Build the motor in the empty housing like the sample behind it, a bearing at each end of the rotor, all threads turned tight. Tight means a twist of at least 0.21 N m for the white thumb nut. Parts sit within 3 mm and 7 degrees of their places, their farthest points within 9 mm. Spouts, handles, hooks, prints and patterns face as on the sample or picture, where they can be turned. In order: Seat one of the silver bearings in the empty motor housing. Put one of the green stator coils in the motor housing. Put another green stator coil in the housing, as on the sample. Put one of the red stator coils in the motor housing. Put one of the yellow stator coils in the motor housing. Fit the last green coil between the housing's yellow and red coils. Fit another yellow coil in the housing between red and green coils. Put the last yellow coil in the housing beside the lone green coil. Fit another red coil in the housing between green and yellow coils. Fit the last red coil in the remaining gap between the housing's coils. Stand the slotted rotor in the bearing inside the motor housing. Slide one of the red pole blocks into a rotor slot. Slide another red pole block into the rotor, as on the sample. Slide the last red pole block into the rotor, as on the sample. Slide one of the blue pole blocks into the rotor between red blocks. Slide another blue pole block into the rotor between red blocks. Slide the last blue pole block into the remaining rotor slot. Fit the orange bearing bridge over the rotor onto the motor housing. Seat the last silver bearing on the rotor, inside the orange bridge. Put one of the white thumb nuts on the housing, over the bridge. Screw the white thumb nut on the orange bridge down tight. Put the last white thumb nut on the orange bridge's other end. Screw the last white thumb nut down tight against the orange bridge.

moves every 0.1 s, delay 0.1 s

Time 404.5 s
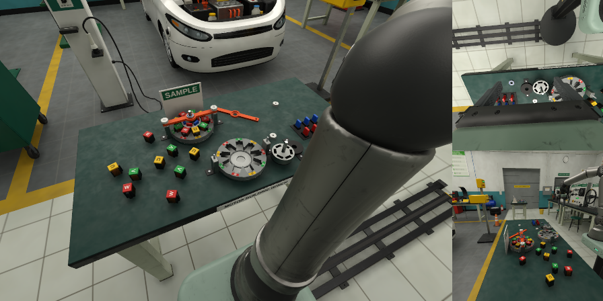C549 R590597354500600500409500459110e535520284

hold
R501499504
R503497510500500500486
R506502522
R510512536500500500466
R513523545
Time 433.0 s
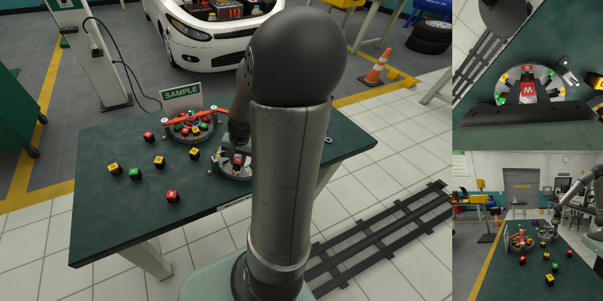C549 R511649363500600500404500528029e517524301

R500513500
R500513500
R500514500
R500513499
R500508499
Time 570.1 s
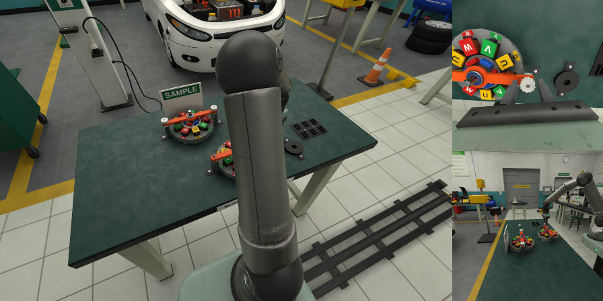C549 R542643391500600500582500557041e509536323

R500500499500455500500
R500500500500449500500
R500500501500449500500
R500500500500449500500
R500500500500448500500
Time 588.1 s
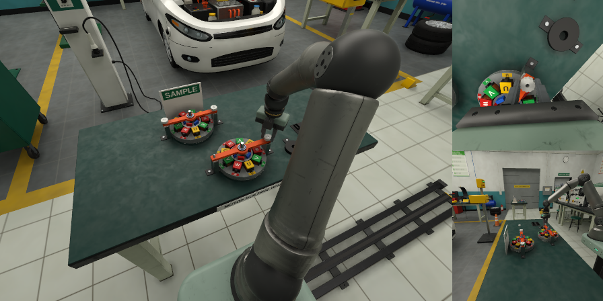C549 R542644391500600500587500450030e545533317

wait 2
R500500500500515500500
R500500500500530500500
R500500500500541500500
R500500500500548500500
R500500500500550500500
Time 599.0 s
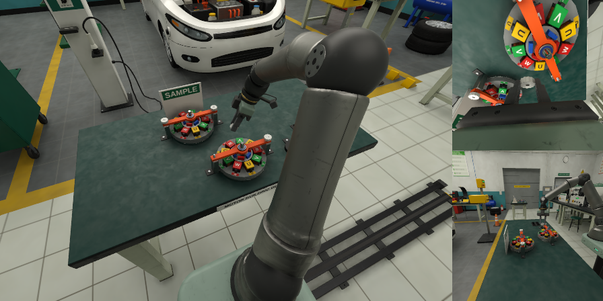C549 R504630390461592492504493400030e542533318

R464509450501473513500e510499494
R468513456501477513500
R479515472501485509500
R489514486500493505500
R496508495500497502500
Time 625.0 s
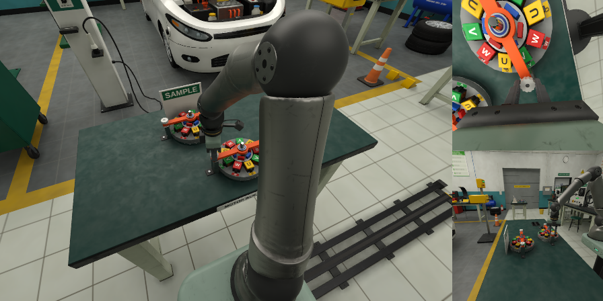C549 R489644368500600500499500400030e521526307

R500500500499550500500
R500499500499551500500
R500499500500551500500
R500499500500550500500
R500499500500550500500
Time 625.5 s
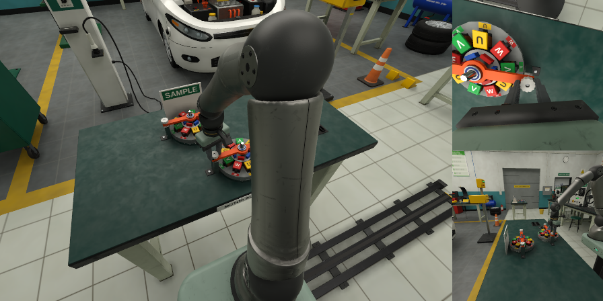C549 R489644368500600500417500444030e517526305

R500499500500551500500
R500499500500550500500
R500499500500550501500
R500499500500550501500e498500498
R500499500500550500500
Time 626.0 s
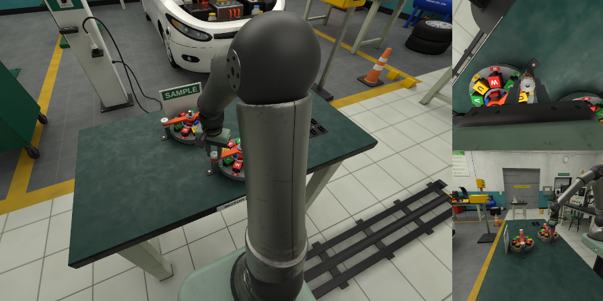C549 R489644368500600500407500536030e513525304

R500499500500551500500
R500499500500551500500
R500499500500550500500
R500499500500550500500
R500499500500550500500
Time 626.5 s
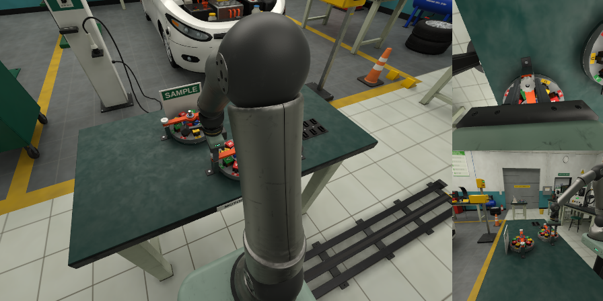C549 R489644368500600500477500597030e510526303

R500499500500546500500
R500499500500540500500
R500499500500527500500
R500499500500514500511
R500499500500506500500
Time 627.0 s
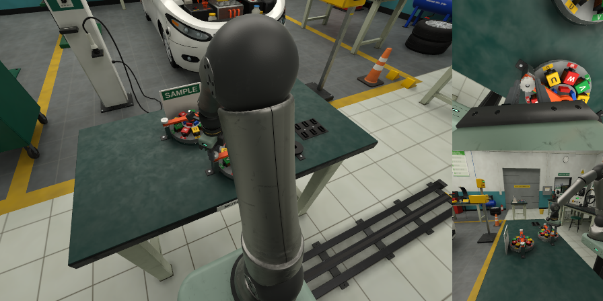C549 R489644368500600500545500589032e507526302

hold
hold
R500500500500498500500
R500501500500492500500
R500501500500484500500
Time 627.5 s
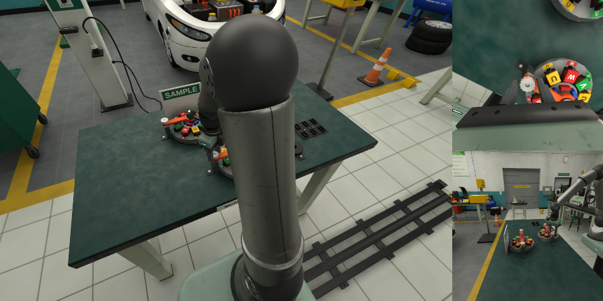C549 R489643368500600500545500589041e507526302

R500501500500469500500
R500500500500455500500
R500500500500449500500
R500500499500448500500
R500500499500449500500
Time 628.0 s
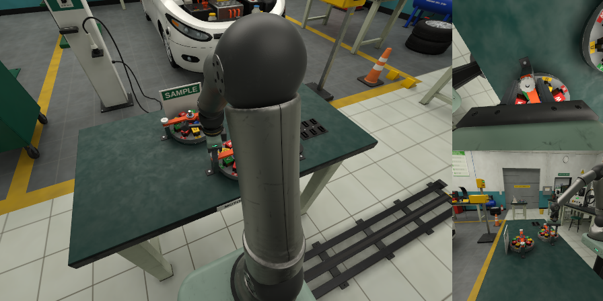C549 R489644368500600500474500597041e509526303

R500500500500449500500
R500500500500448500500
R500500500500448500500
R500500500500449500500
R500500500500449500500
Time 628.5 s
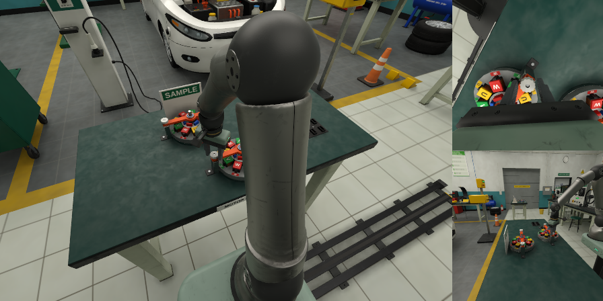C549 R489644368500600500405500531041e513525304

R500500500500448500500
R500500500500448500500e511501504
R500500500499449500500
R501500500500449500500
R500500500500448500500
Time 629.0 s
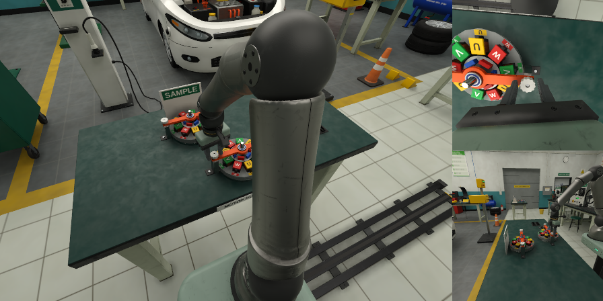C549 R489644368500600500422500438041e517526306

R500500500500448500500
R500500500500449500500
R500500500500449500500
R500500500500448500500
R500500500500448500500
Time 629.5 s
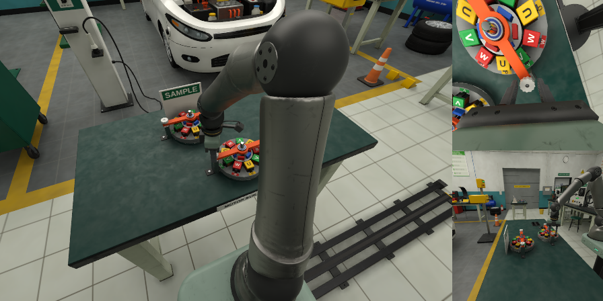C549 R489644368500600500509500400041e522526307

R500500500500448500500
R500500500500449500500
R500500500500449500500
R500500500500449500500
R500500500500453500500
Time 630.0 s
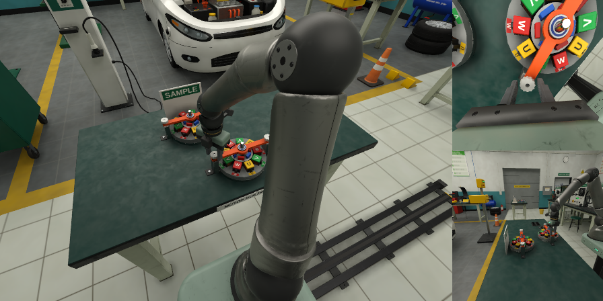C549 R489644368500600500588500453041e527527309

R500500500500460500500
R500500500500473500500
R500500500500486501500
R500500500500494501500
hold
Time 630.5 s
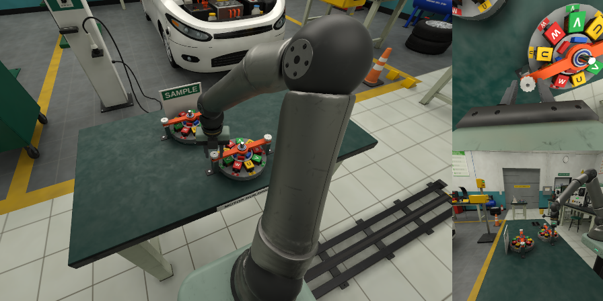C549 R489644368500600500600500505041e531528311

hold
R500500500500500500460
hold
hold
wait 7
R500500500500515499500
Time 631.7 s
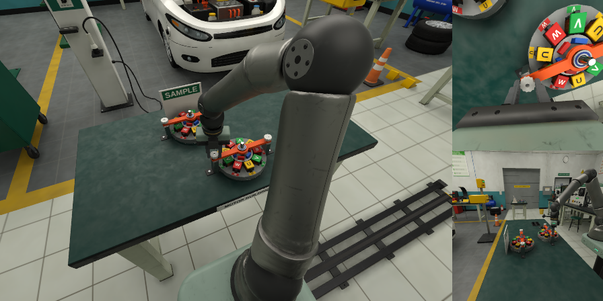C549 R489644368500600500600500506030e531528311

R500500500500531499500
R500500500500542500500
R500500500500549500500
R500500500500552499500
R500500500500552500500
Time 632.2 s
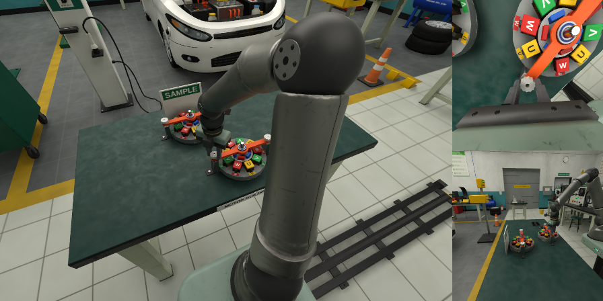C549 R489644368500600500586500448030e527527309

R500500500500552500500
R500500500499552500500
R500500500499552500500
R501500500500552500500
R501499500499553500500
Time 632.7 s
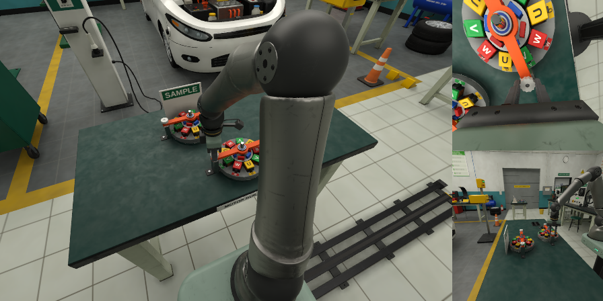C549 R489644368500600500503500400030e521526307

R500499500499553500500
R500499499500552500500
R500499499499552500500
R500499499499552500500
R500499499500552500500
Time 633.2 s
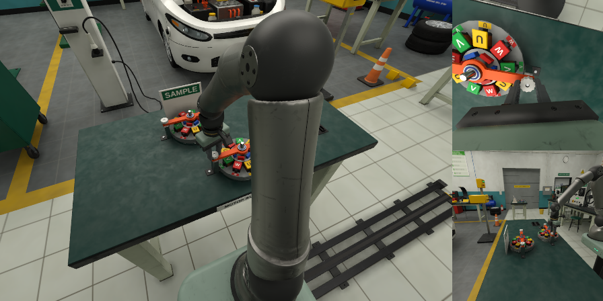C549 R489644368500600500417500444030e516526305

R500499499500552500500
R500499499500553500500e497500499
R500499499500552500500
R500499499500552501500
R500499499500552501500
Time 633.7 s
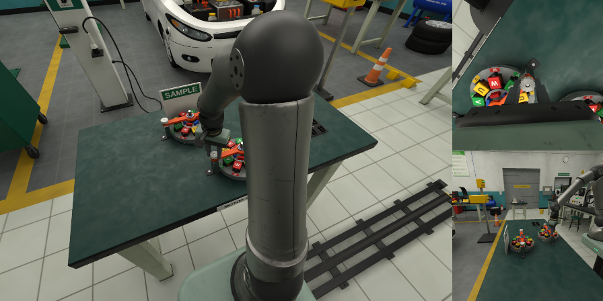C549 R489644368500600500408500539030e513526304

R500499499500552500500
R500499499500548500500
R500499499500541500500
R500499500500528500500
R500499500500514500511
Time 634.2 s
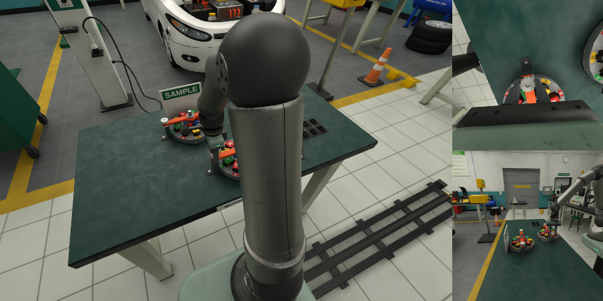C549 R489644368500600500475500597030e510526303

R500499500500505500500
hold
hold
R500500500500499500500
R500500500500493500500
R500500500500484500500
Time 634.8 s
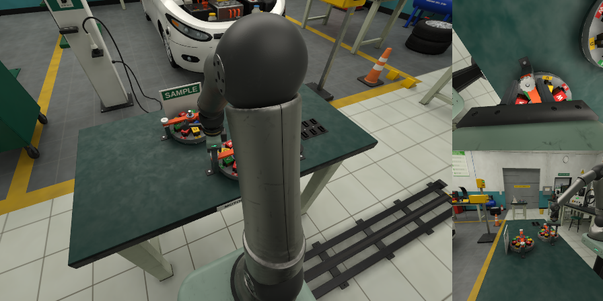C549 R489644368500600500488500599041e509526303

R500501500500470500500
R500501500500457500500
R500500500500451500500
R500499500500450500500
R500500500500450500500
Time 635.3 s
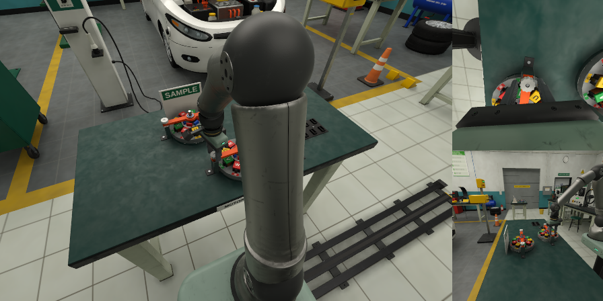C549 R489644368500600500432500573041e512525304

R500500500500450500500
R500500499499450500500
R500500500500450500500
R500500500500450500500
R500500500500450500500
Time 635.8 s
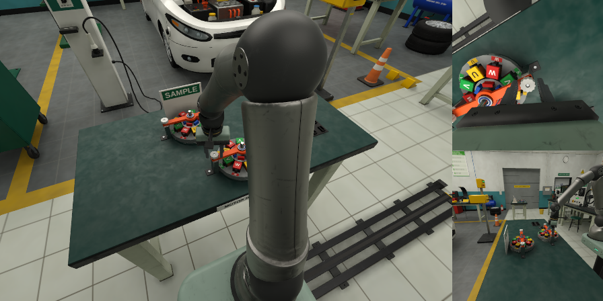C549 R489644368500600500401500486041e515526305

R500500500500451500500
R500500500500451500500
R500500500500450500500
R500500500500451500500
R500500500500454500500
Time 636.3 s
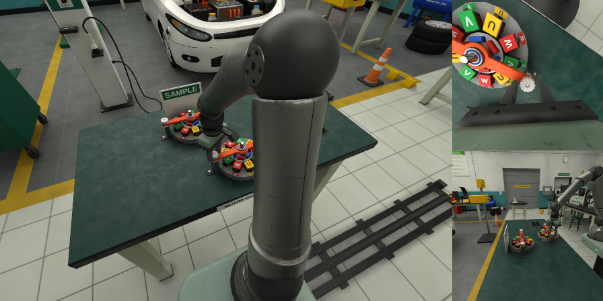C549 R489644368500600500454500411041e519526306

R500500500500460500500e509501505
R500500500500474500500
R500500500500487500500
R500500500500494500500
R500500500
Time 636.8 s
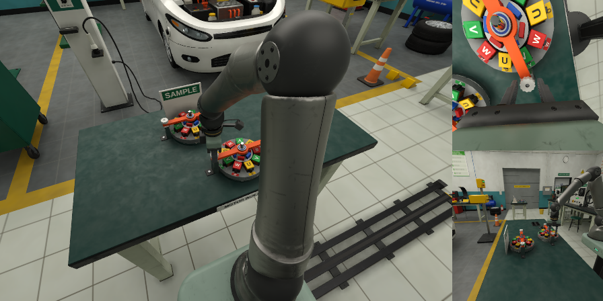C549 R489644368500600500513500401041e522526308

hold
R500500500500501500460
hold
hold
hold
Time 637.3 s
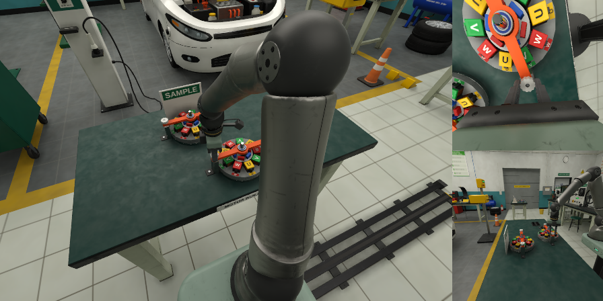C549 R489644368500600500514500401030e522526308

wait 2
R500500500500513500500
R500500500500527500500
R500500500500536500500
R500500500500541500500
R500500500500539500500
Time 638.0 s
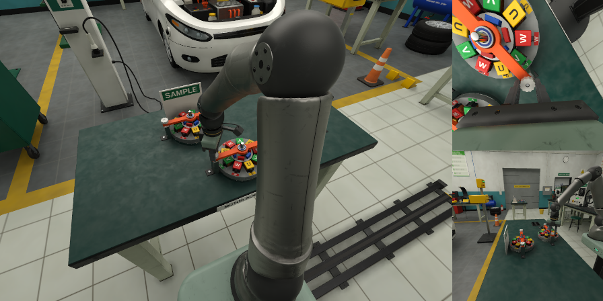C549 R489644368500600500472500404030e520526307

R500500500500534500500
R500500500500527500500
R500500500500521500500
R500500500500516500500
R500500500500513500500
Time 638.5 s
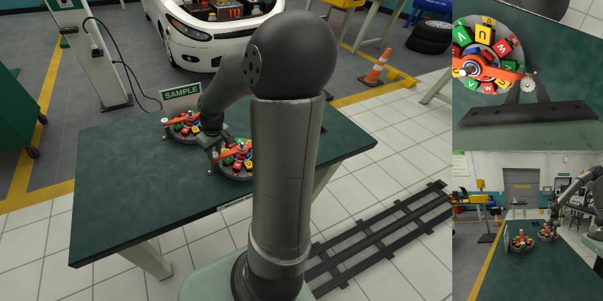C549 R489644368500600500427500431030e518526306

R500500500500511500500
R500500500500508500500
R500500499500505500500
hold
hold
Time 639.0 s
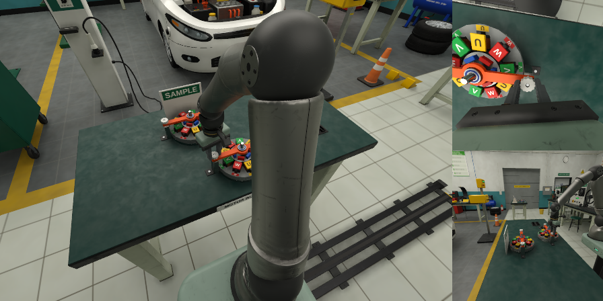C549 R489644368500600500419500441030e517526306

R500500499499502500511
hold
R500500500500501500500
hold
R500496500
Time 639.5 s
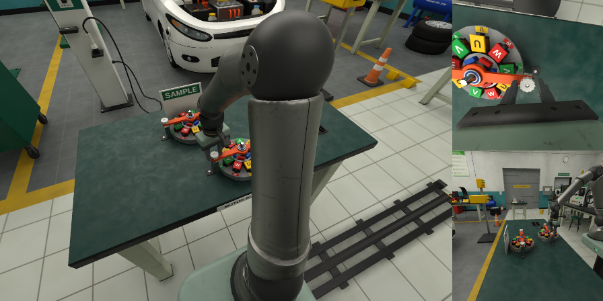C549 R489644368500600500419500442041e517526306

R500490500
R503479501500500500505
R508468504
R517463508500500500516
R527464512
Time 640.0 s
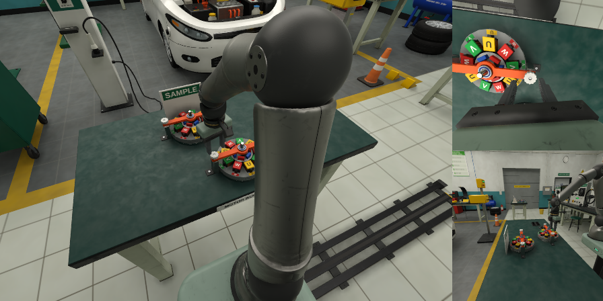C549 R491633369500600500419500442059e518524300

R533468515500500500514
R534472515
R529479513500500500505
R520486509
R510493505
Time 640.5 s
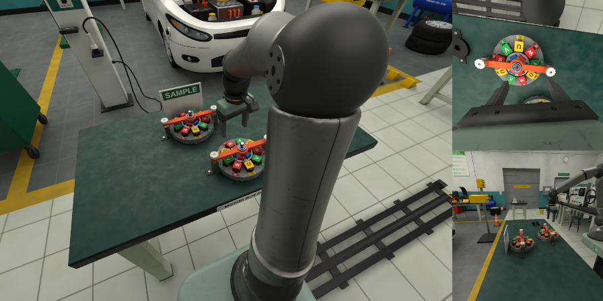C549 R508618376500600500419500442080e522522295

R504497502
R501500500
hold
hold
hold
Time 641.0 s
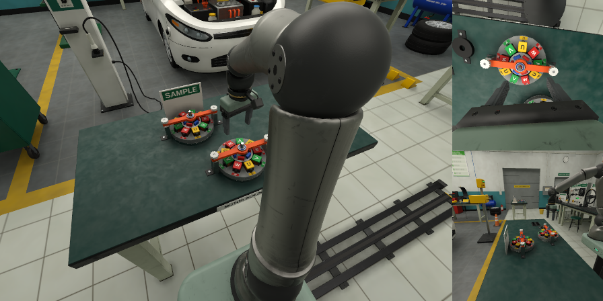C549 R510616377500600500419500442080e523522295

hold
hold
hold
hold
hold
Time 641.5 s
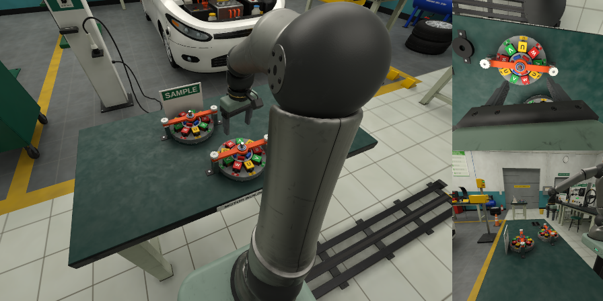C549 R509616377500600500419500442080e523522295

done
